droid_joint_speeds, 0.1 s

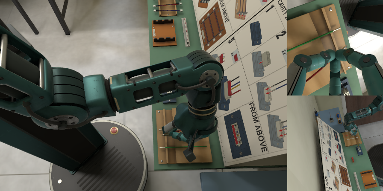R joints -59 10 83 -28 -92 -125, 270 247 838, -28 -24 -93, -96 7 27, 2, tips 0 -8 153, 8 4 152, -9 5 153. Torso joints 786. Base. Camera 362 77 1409, -36 30 -88, 71 70 -5

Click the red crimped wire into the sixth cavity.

[-0.14, -0.42, 0.62, -0.16, 0.39, 0.18, 1.00, 0.000, 0.000, 0.000, 0.000, 0.000, 0.000, 0.000, 0.000, 0.000, 0.000, 0.000, 0.000, 0.00]
